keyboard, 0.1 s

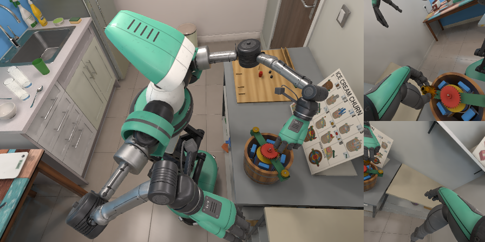R 22 574 125, 0 100 0, 94 0 -33, 96, tips 15 -12 123, 21 106 124, 4 106 125, -13 107 122, -28 104 102. L 283 735 404, 0 100 0, 63 0 78, 15, tips 16 -30 124, 24 -60 125, 6 -59 125, -10 -43 56, -22 -42 51. Base. Camera 1004, -10 80 60, 99 13 0

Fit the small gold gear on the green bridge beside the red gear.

L> r1 s2 e1 x15
